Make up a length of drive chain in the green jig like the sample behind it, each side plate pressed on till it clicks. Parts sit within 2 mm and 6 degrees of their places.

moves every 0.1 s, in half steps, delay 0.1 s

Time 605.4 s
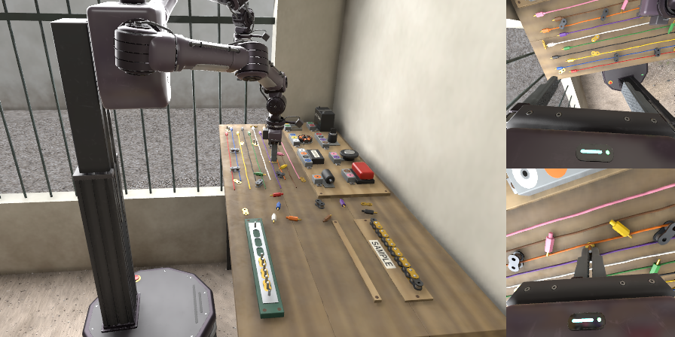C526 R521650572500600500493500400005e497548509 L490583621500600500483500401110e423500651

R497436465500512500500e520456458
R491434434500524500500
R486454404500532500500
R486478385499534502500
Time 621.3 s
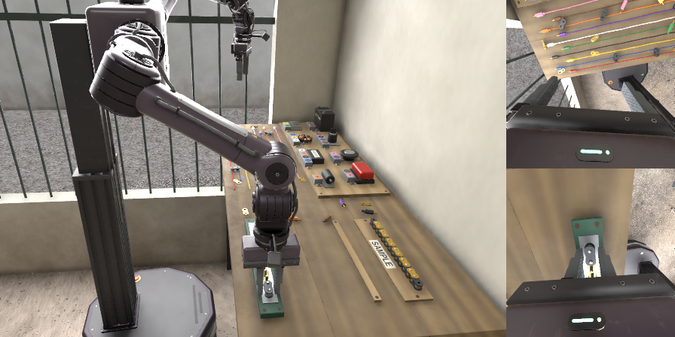C526 R509647399500600500401500489025e445539403 L490582620500600500483500401110e423500651

R496452524500504500500
R495452564500510500500
R495464595500512500500
R498482613500514500500
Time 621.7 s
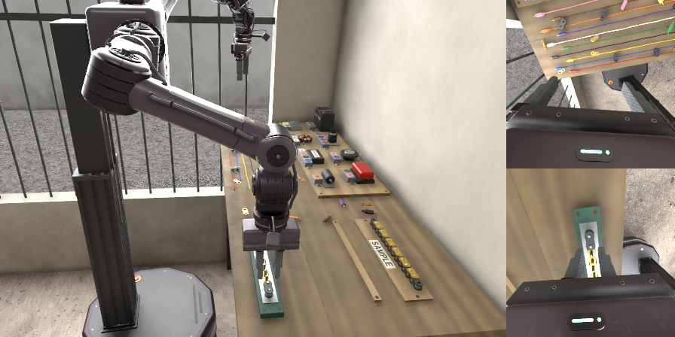C526 R509639405500600500400500493025e442538403 L490582620500600500483500401110e423500651

R498494620500514500500
R498498620500514500500
R498498620500516500500
R495498621502516501500
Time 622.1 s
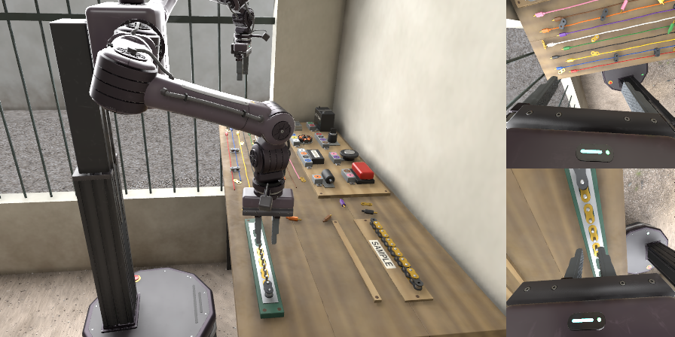C526 R509637431501600500400501503025e446539404 L490582620500600500483500401110e423500651

R493500620502514501500
R496498619500514500500e579508529
R498498620500516500500e587504538
R498498620500516500500
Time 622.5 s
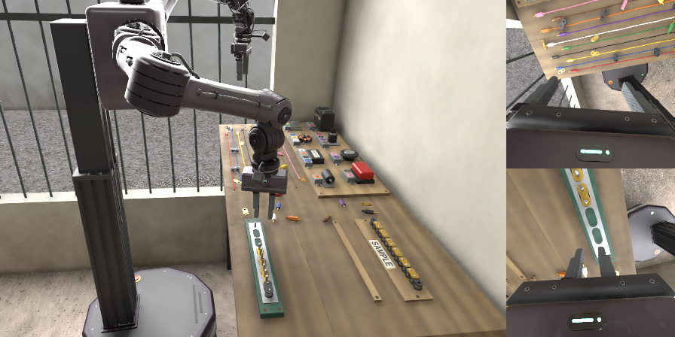C526 R508637457500600500401500515025e460541408 L490582620500600500483500401110e423500651

R495500621502514501500
R496500619502514501500
R498498620500516500500e588508576
R496498619500516500500e588494591
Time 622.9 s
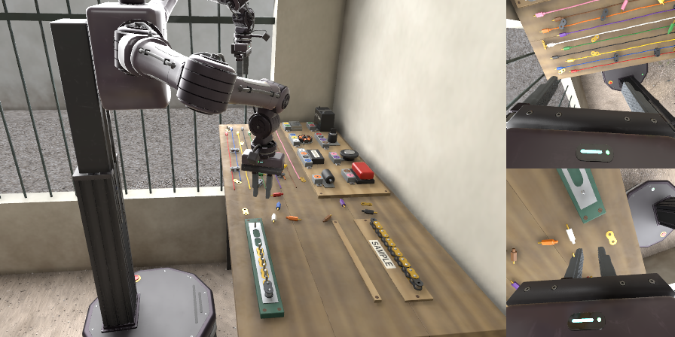C526 R507637484500600500403500525025e479543421 L490582621500600500483500401110e423500651

R496498613500514500500e578486596
R497500604500514500500e564490598
R497504592502512501500e547498585
R497506579502510501500
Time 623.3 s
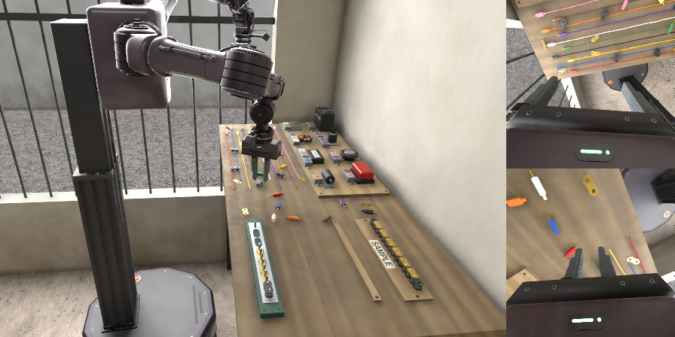C526 R507637509500600499407500536025e496542442 L490582621500600500483500401110e423500651

R497512560500508500500
R498518544501506498500
R497520527503504499500
R498518512
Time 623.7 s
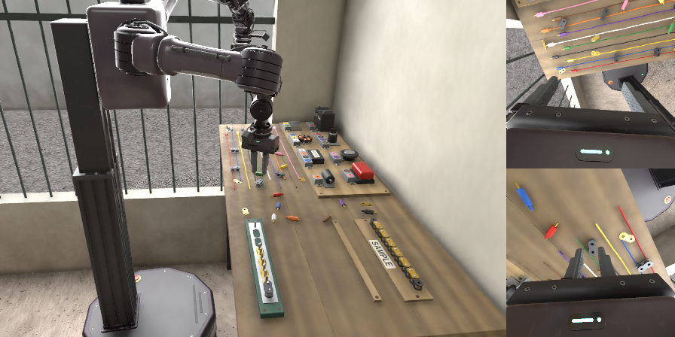C526 R506640523500600499409500542025e501544455 L490583621500600500483500401110e423500651

R497512501500502500500
hold
hold
hold
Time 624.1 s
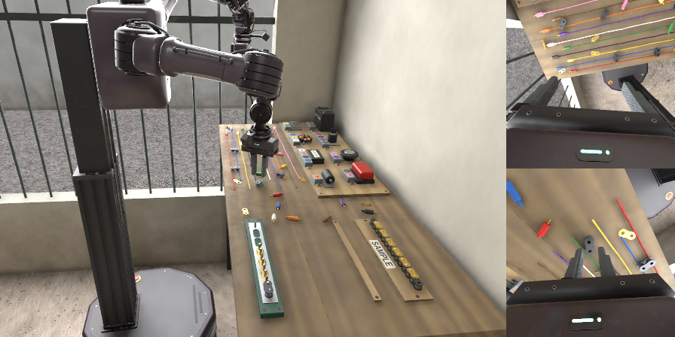C526 R506643525500600500410500544025e502546457 L490583621500600500483500401110e423500651

hold
hold
R499500496
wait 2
R499498497
hold
R499500497
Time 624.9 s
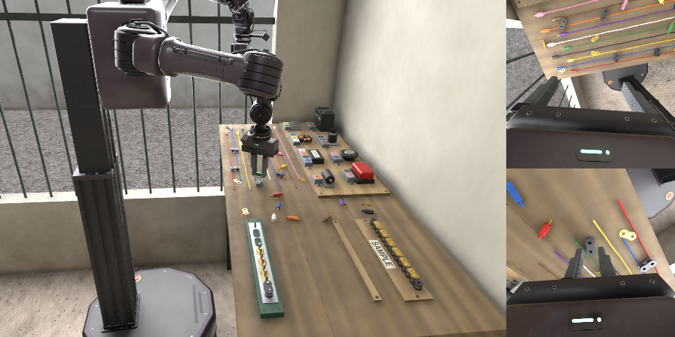C526 R506643525500600500410500544025e502546457 L490583621500600500483500401110e423500651

R498512499
R499524497
R499528497
R499530497
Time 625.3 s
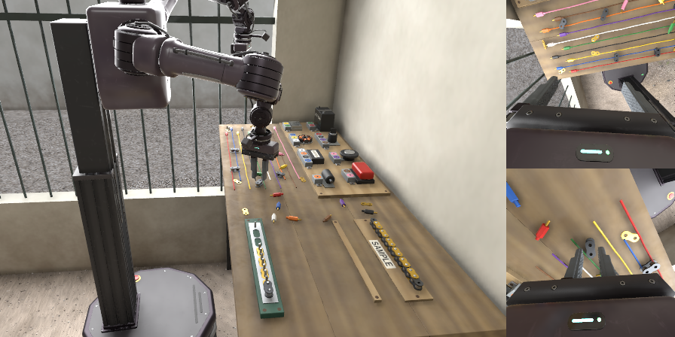C526 R506646525500600500410500544025e501547457 L490583621500600500483500401110e423500651

R498524499
R499516497
R499508497
hold
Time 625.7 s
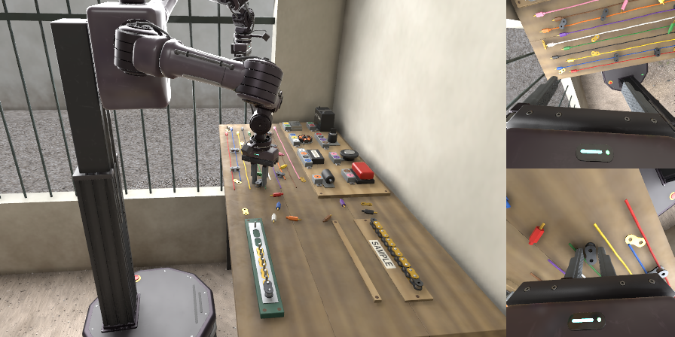C526 R506651525500600500410500544025e501550458 L490583621500600500483500401110e423500651

hold
R498498499500500500475
hold
hold
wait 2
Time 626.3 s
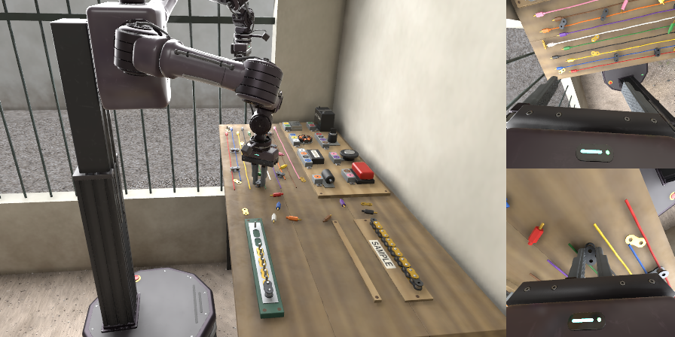C526 R506651525500600500410500544017e501551458 L490583621500600500483500401110e423500651

hold
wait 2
R499474497
R498450493
R497436465500494500500e494460462
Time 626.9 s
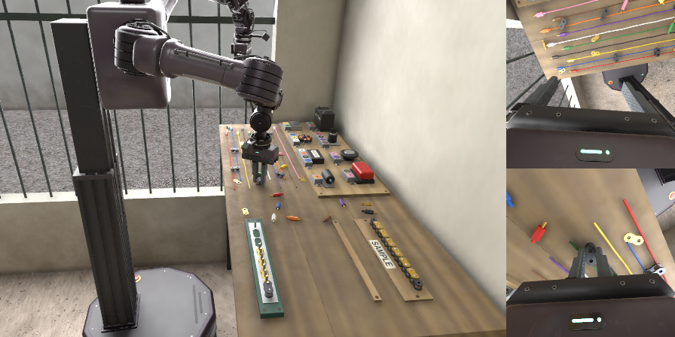C526 R507647525500600500410500544017e501550458 L490583621500600500483500401110e423500651

R498436432500486500500e482454435
R498456400500484500500e464464408
R498480381500484500500
R498492373500484500500
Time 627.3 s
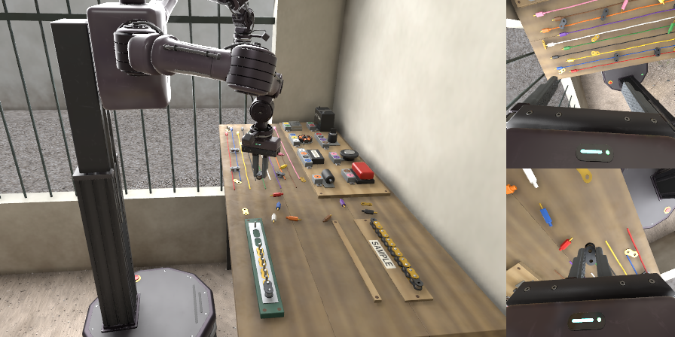C526 R507636508500600500406500535017e497541443 L490583621500600500483500401110e423501651

R500498374500484500500
R500500375500484500500
R497500377500484500500
R497498377498484499500
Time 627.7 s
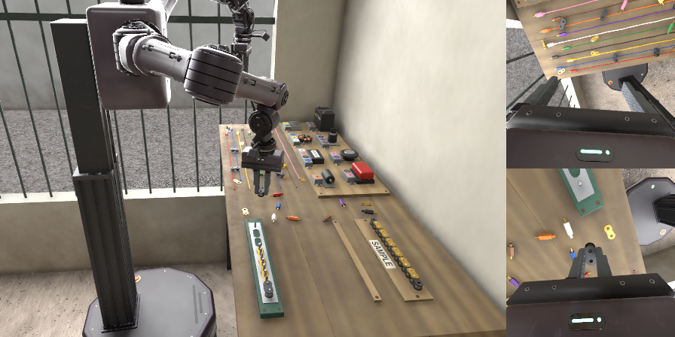C526 R507636477500600501402500521017e474539416 L490582621500600500483500401110e423500651

R500498375498484499500
R500500375500484500500
R499500377500482500500
R499498377498482499500
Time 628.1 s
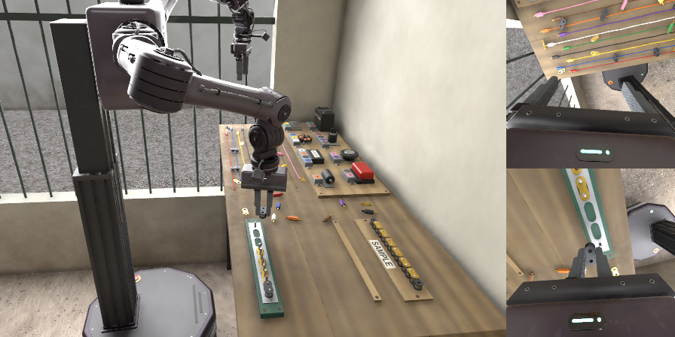C526 R507636453500600501401500511016e459539408 L490582620500600500483500401110e423500651

R499498377498484499500
R498500386498484499500
R497500396498486499500
R497502408498488499500
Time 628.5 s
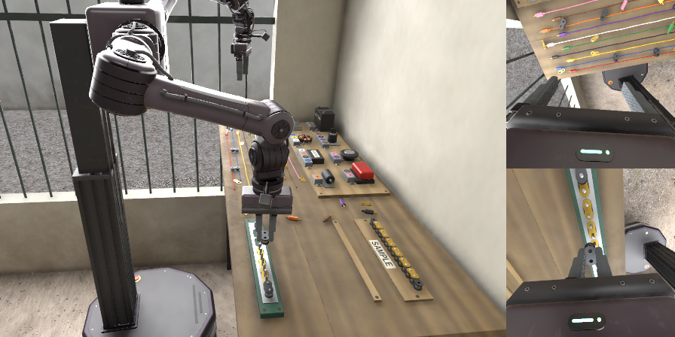C526 R508636426500600500400500498016e444539403 L490582620500600500483500401110e423500651

R499506422500488500500
R499512441500490500500
R499516458498494499500
R498516476498496499500
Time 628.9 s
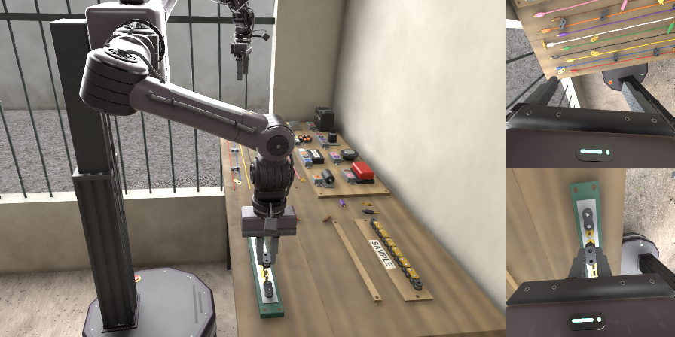C526 R508639409500600500400500490016e441539403 L490582620500600500483500401110e423500651

R498514493
hold
R497500501
hold
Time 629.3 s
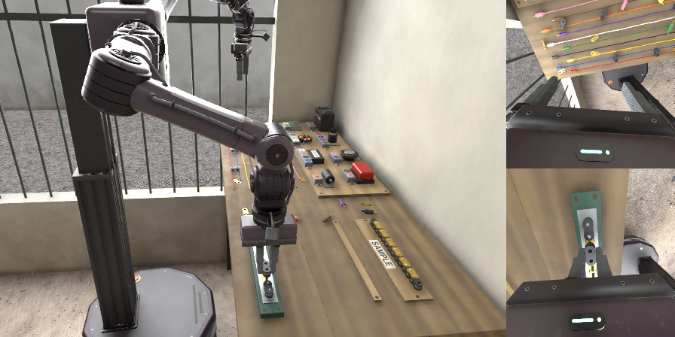C526 R508641408500600500401500489016e442539403 L490582620500600500483500401110e423500651

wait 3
R499498504
R498498506
hold
hold
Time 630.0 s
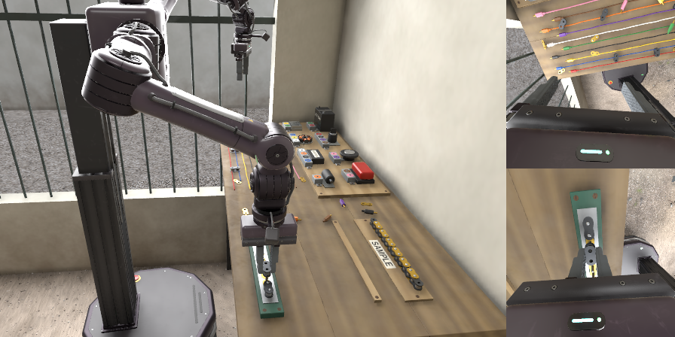C526 R508642408500600500401500489016e442539403 L490582620500600500483500401110e423500651

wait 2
R497500501
R497504501
R497506501
R497508501
R497508503
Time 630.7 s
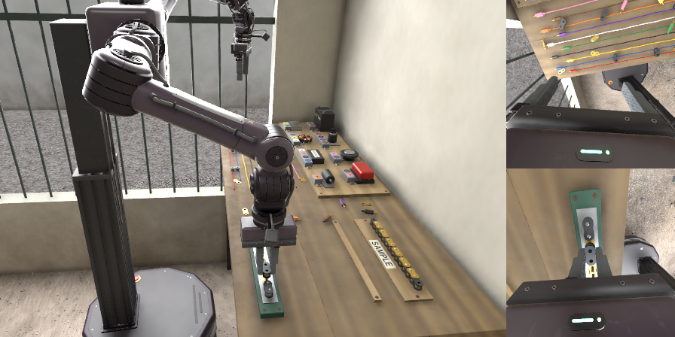C526 R508643408500600500401500489016e442539403 L490582620500600500483500401110e423500651

R499508504
R499508502
R497510501
R497510501
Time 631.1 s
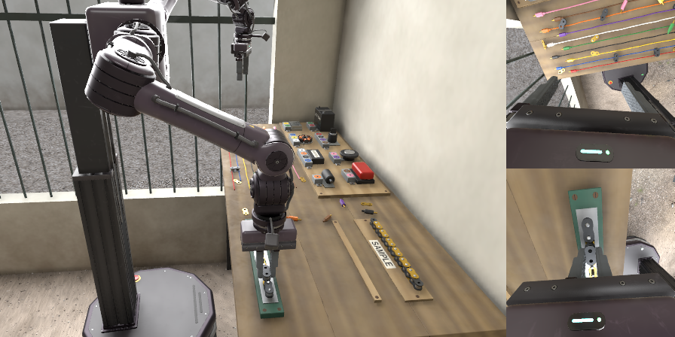C526 R508645408500600500401500489016e444539403 L490582620500600500483500401110e423500651

R497508501
R497504501
hold
hold
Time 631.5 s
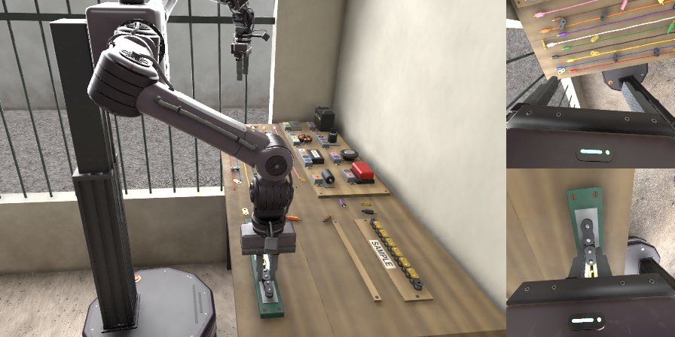C526 R508647408500600500401500489016e445539403 L490582620500600500483500401110e423500651

R497500501500498500510
R497500501500498500508
R497500501500500500500
hold
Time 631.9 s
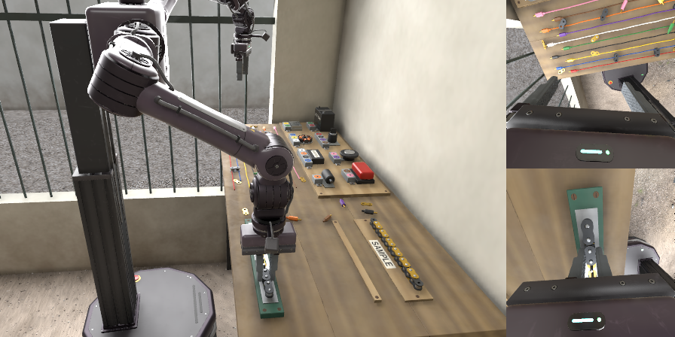C526 R508647408500600500401500489016e445539403 L490582620500600500483500401110e423500651

hold
hold
R499486502
R499462504
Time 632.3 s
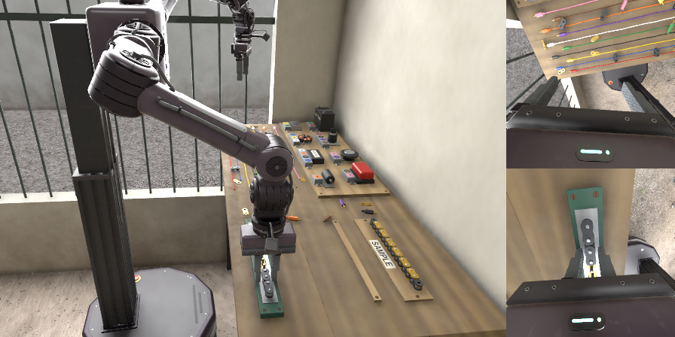C526 R508647408500600500401500489024e444539403 L490582620500600500483500401110e423500651

R500448525500494500500
R506452565500486500500
R513468599500482500500
R517484620500480500500
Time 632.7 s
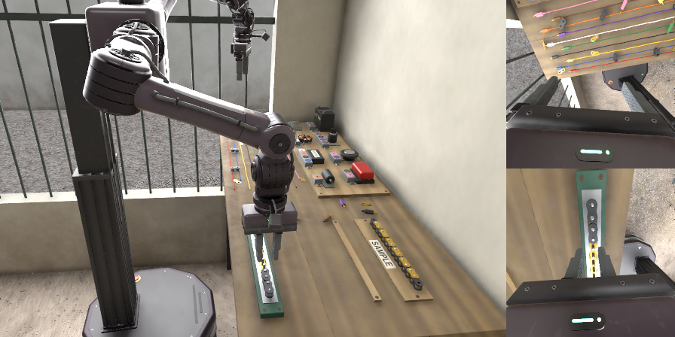C526 R510637421500600500402500480024e444539403 L489582620500600500483500401110e423500651

R516494623500478500503
R515498625500478500500
R515498625500478500500
R516498623500478500500e587504536
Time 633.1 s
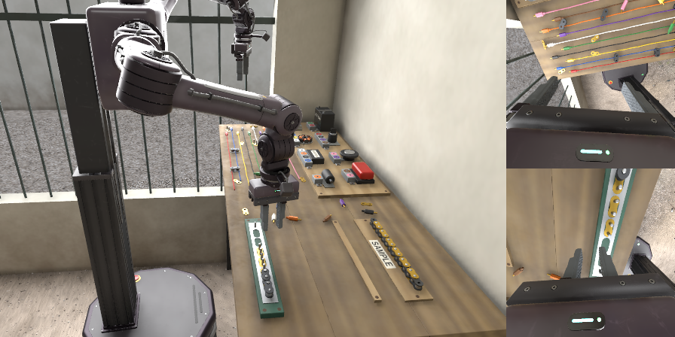C526 R513637445500600500406500466027e454540406 L490583620500600500483500401110e423500651

R516498623500480500500e590502545
R516498623500480500500e593506557
R515500625502478501500e592508567
R516498623502478501500e588506576
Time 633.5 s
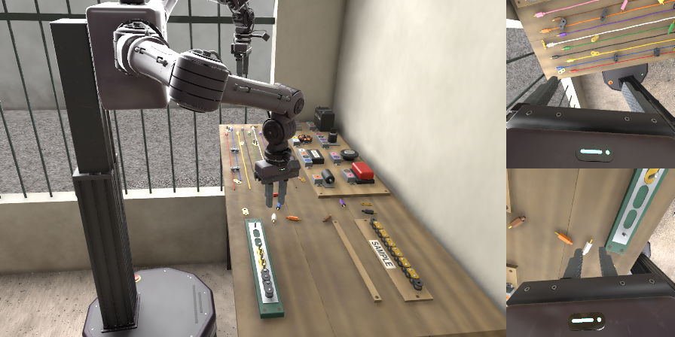C526 R516637473500600500413500451027e473541416 L490583620500600500483500401110e423500651

R514498623500478500500
R516498623501478498500
R515498625503478499500e569500601
R516498623502480501500e564488612
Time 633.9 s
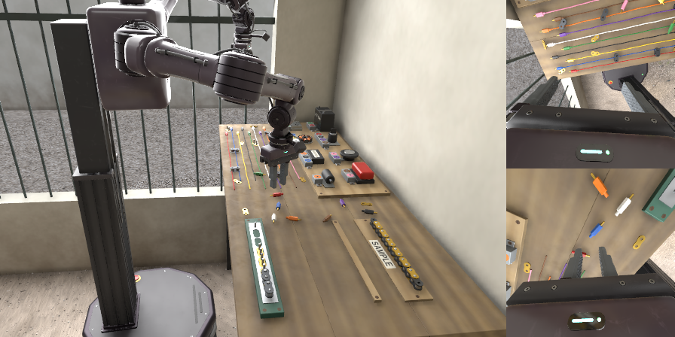C526 R520637500500600500422500437027e491543434 L490582621500600500483500401110e423501651

R516498617500480500500e551492612
R513500612501480498500e539502610
R512502601501482498500
R509504585500484500500
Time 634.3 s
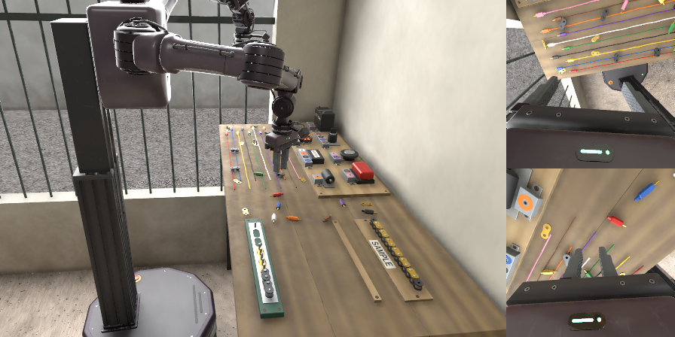C526 R523637527500600500433500426027e502541458 L490583621500600500483500401110e423500651

R507510568502488501500
R506518551503490499500
R504520531501492498500
R502518513
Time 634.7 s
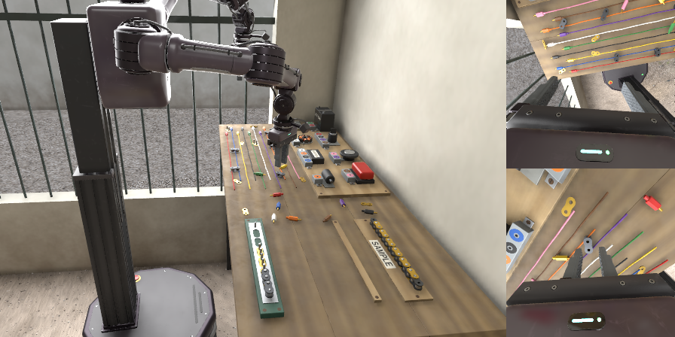C526 R525640541500600500440500420027e504544474 L490583621500600500483500401110e423500651

R499514504
R498506499502498501500
hold
hold
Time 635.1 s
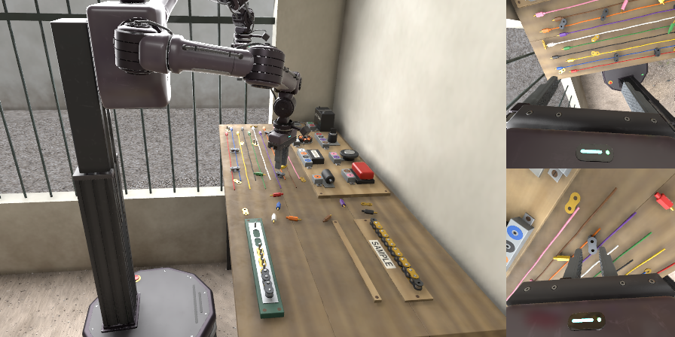C526 R526643542499600500442500419027e504545477 L490583621500600500483500401110e423500651

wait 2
R497498495
R498498493
R498500493
hold
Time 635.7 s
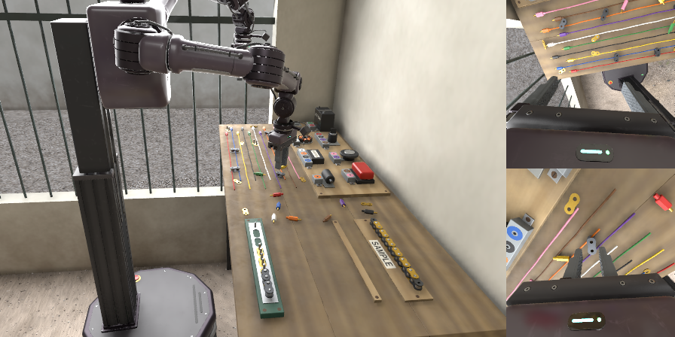C526 R526643542500600500442500419027e504545477 L490583621500600500483500401110e423500651

hold
hold
R497510497
R495522496
R497530497
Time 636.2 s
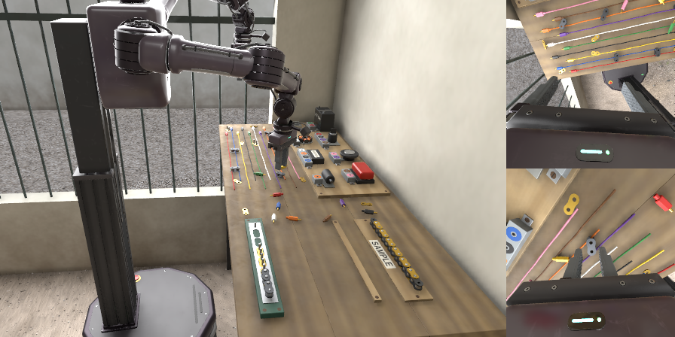C526 R525645541499600500442500419027e504547477 L490583621500600500483500401110e423500651

R499530497501502498500
R497524497
R499516497
R498508499
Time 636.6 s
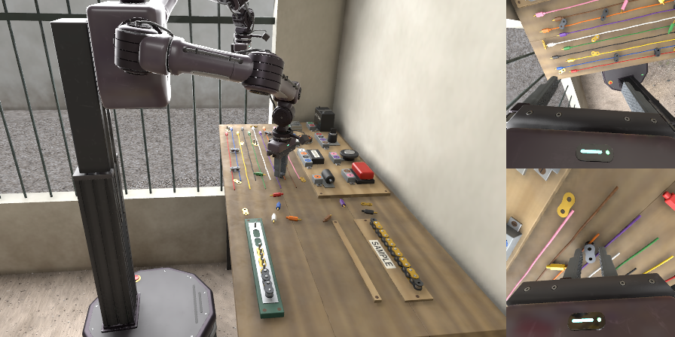C526 R525651541500600500441500419027e504550478 L490583621500600500483500401110e423500651

hold
hold
R497498497500500500472
hold
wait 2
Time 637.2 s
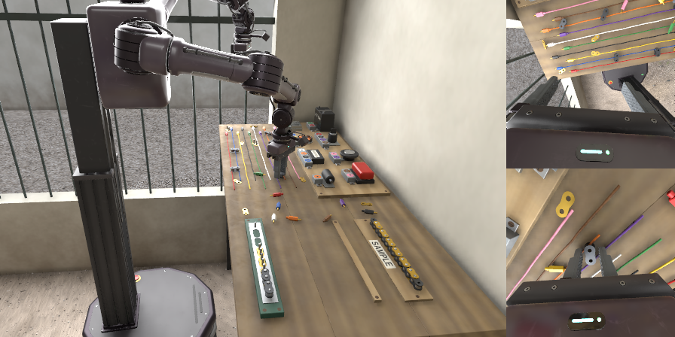C526 R525651541500600500441500419027e504550478 L490583621500600500483500401110e423500651

hold
hold
hold
hold
R499476497
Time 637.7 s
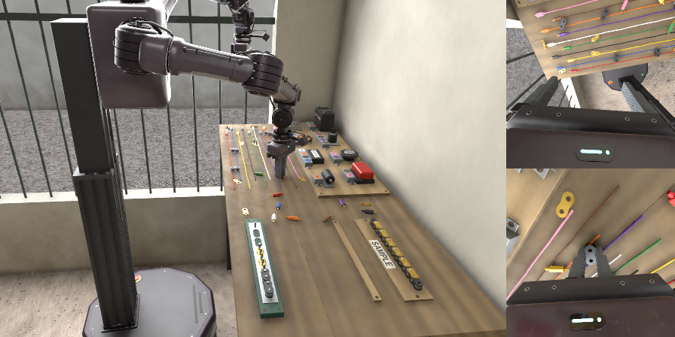C526 R525651541500600500441500419017e504550478 L490583621500600500483500401110e423500651

R498450493
R494436468500508500500e504462463
R489434437500516500500
R485452406500520500500
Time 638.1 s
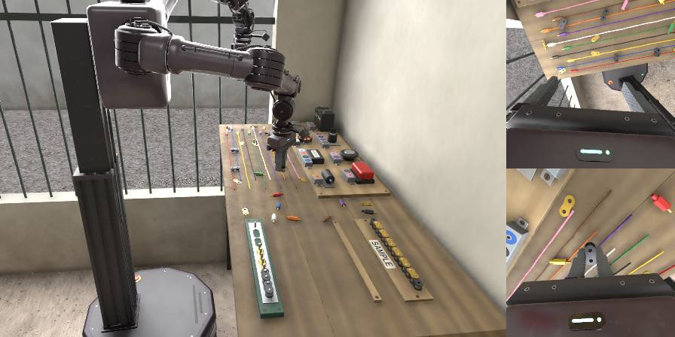C526 R524641537501600500438500422017e504543468 L490583621500600500483500401110e423500651

R481478388499522502500
R479494379499522502500
R479498379500522500500
R479498381500522500500
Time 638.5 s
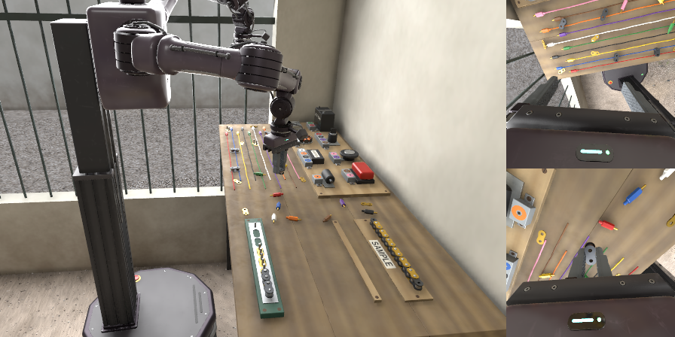C526 R521636512500600500426500433017e497541444 L490582621500600500483500401110e423500651

R479498381500522500500e443490407
R479500379500522500500e434492413
R479500381499522502500e431494422
R479500381499522502500
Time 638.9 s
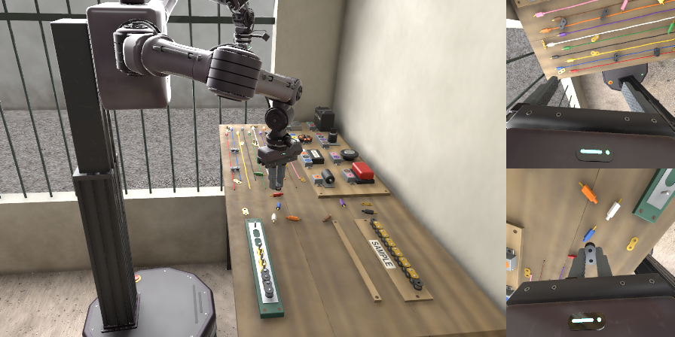C526 R518636489500600500416501445017e486540428 L490583621500600500483500401110e423501651

R481498382500522500500
R481498382498522499500
R479500381498522499500
R479500381500522500500
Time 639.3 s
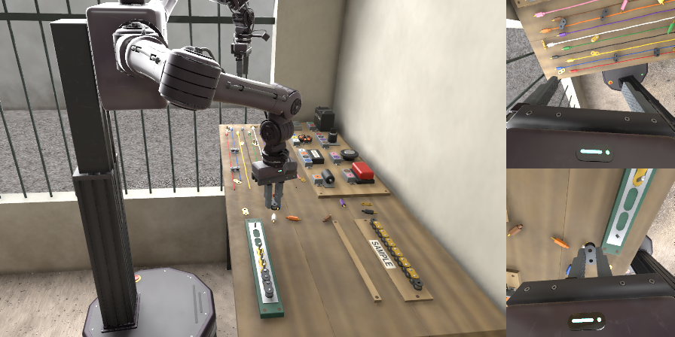C526 R513636460500600500407500462017e463540409 L490582620500600500483500401110e423501651

R479498385500520500500
R481498392498520499500
R483500401498518499500
R484504415500516500500
